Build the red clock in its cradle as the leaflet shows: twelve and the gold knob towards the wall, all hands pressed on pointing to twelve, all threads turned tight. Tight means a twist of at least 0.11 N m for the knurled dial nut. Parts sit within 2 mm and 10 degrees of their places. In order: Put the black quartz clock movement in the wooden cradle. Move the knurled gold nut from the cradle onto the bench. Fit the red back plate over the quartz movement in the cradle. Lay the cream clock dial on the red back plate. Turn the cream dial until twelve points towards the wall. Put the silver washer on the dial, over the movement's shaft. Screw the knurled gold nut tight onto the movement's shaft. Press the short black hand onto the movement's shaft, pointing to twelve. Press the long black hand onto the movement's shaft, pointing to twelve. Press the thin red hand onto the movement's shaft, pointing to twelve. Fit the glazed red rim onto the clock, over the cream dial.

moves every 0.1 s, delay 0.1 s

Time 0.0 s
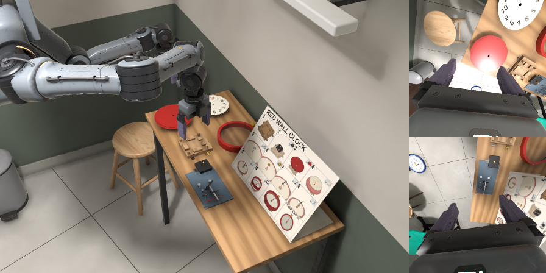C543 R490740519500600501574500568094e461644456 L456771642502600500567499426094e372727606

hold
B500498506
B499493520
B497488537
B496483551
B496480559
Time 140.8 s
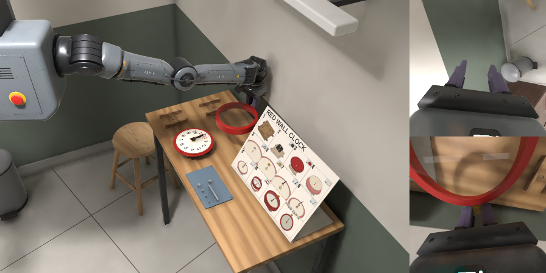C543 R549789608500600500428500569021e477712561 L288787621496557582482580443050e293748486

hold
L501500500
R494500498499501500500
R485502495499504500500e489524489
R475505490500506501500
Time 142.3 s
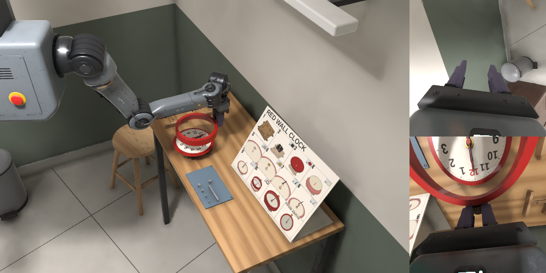C543 R511797592500600499456501590021e438749552 L288787621496557582482580443050e294748486

R494502498500501500500
hold
R500499501500500501500
hold
hold
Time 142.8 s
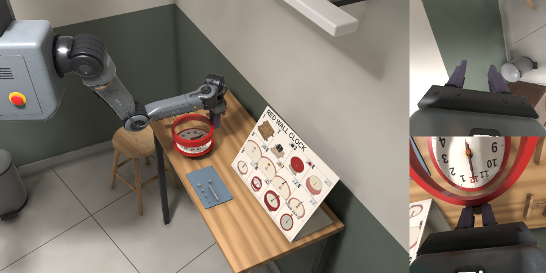C543 R508798591500600500458500591021e433751551 L288787621496557582482580443050e294748486

hold
hold
R502511501499500500500
R503522501498500500500
R502524499
R501520500
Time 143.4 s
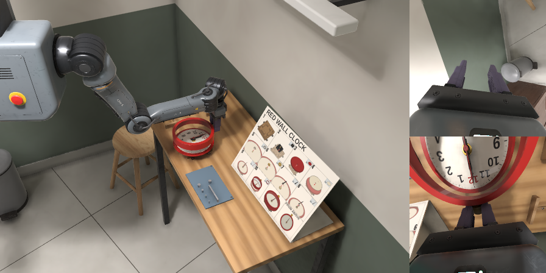C543 R509804591500600498458502590021e436751548 L288787621496557582482580443050e293748486

R500515501
R499510500
R500505500
hold
R500500500
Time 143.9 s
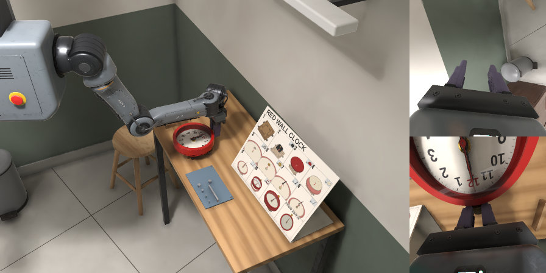C543 R509810592499600498457501591021e438751544 L288787621496557582482580443050e293748486

hold
hold
R500496500
R500492500
R500490500499500500500
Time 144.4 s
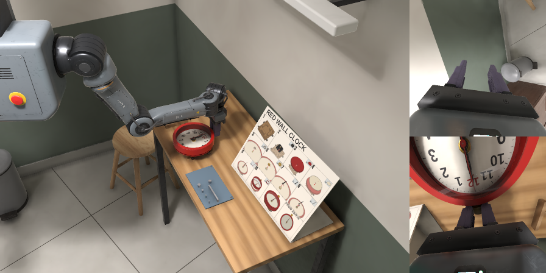C543 R509809591500600498458502591021e438751544 L288787621496557582482580443050e293748486

R500491500
R500495500
R500498500
hold
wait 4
R500504500501500500500
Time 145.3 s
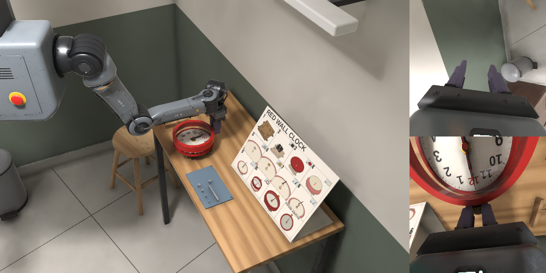C543 R509806592500600498458502591021e437751546 L288787621496557582482580443050e293748486

R500509500
R500510499501500501500
R500507500
hold
R500500500
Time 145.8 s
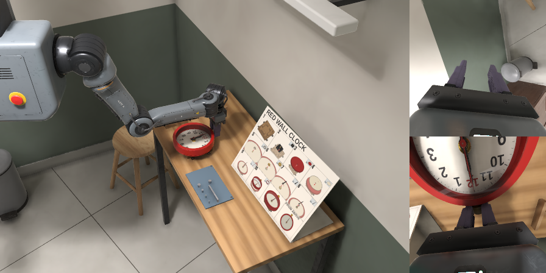C543 R509810591500600499458501591021e437751544 L288787621496557582482580443050e293748486

hold
hold
hold
R500501500500500500515
hold
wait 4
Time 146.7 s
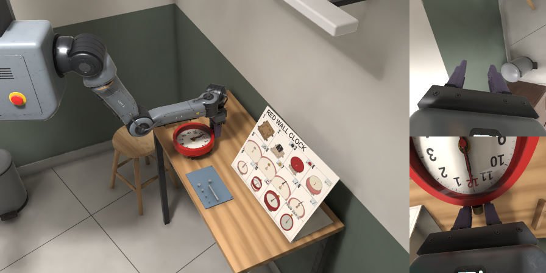C543 R509810591500600499458501591036e437751544 L288787621496557582482580443050e293748486

hold
hold
R500488501
R500476501
R499473500
R496476498500500500540
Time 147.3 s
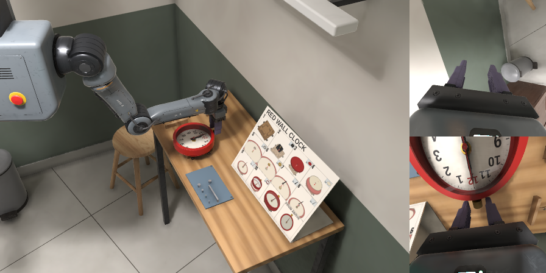C543 R509804592500600500458500591036e436751547 L288787621496557582482580443050e293748486

R491483495500500500540
R485492493500500500540e483503507
R475498487499500500540
R467501483500500500530
R464503482
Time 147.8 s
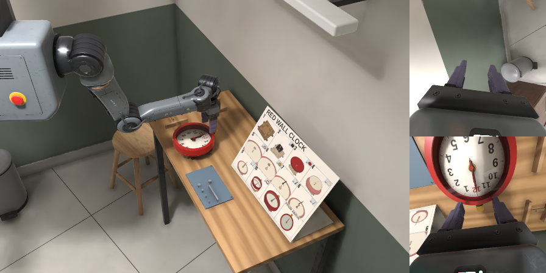C543 R501797587501600500458501591071e426753551 L289787621496557582482580443050e294748486

R467503484
R476507488
R484511492
R491512496
R496512499
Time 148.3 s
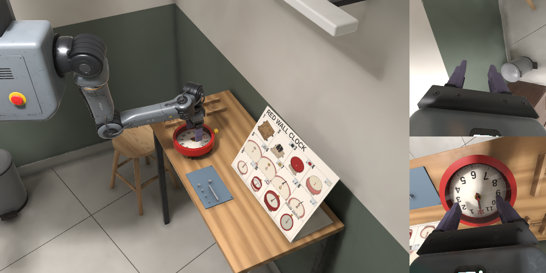C543 R487801580501600500458500591080e410756546 L288787621496557582482580443050e294748486

R500513500
R501513499
R500514499
hold
hold
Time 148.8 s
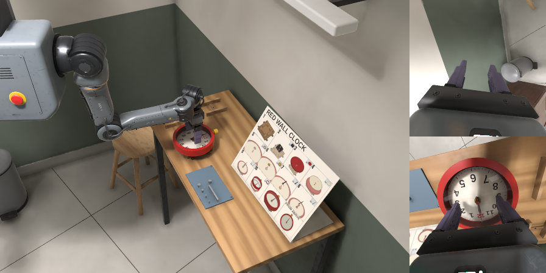C543 R486804581500600500457500590080e409756544 L288787621496557582482580443050e293748486

R501501499
R501489500e498498510
R500478503501499497500e494497512
R498474509503498494500e490497509
R495480517504496495500
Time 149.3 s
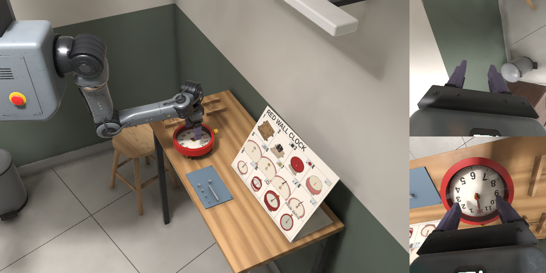C543 R486797582503600501457500590080e408755548 L289787621496557582482580443050e294748486

R494485526506494496500
R492485537508491492500
R490483544510489488500
R489482547510488486500
R490481549511489485500
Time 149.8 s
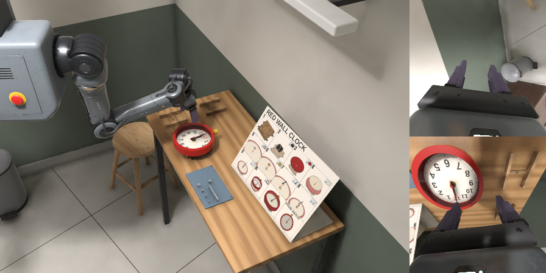C543 R482788600518597517443496582080e405755547 L288787621496557582482580443050e294748486

R490482545510490486500
R490485539508491488500
R492490528506493491500
R495494517504495494500
R497497508
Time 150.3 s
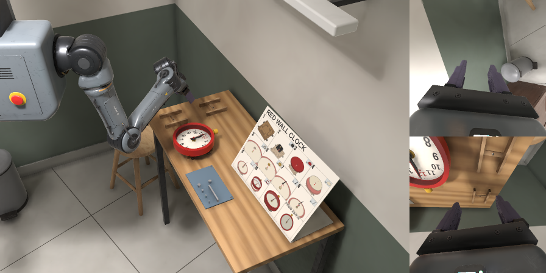C543 R477780620535588533430501571080e427756527 L288787621496557582482580443050e293748486

hold
hold
hold
hold
hold
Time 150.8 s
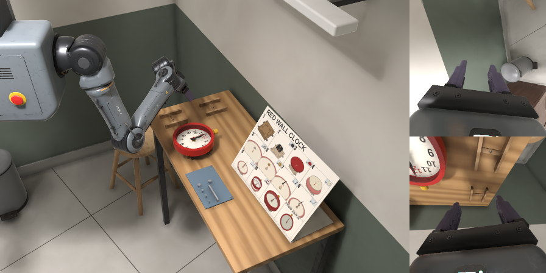C543 R476780621535587535429501570080e431755525 L288787621496557582482580443050e293748486

hold
hold
hold
hold
hold
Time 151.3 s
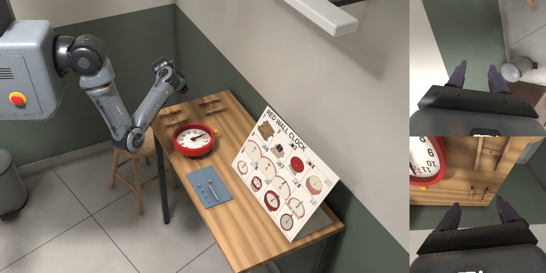C543 R476780621535587535429500570080e431755525 L288787621496557582482580443050e293748486

hold
hold
hold
hold
hold
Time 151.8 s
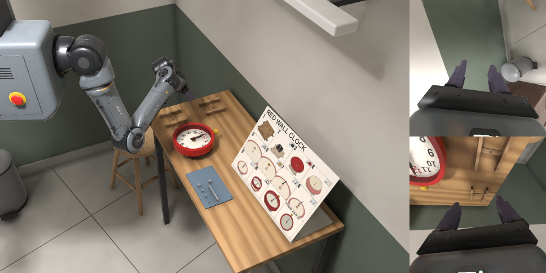C543 R476780621535587535429500571080e431755525 L288787621496557582482580443050e293748486

done
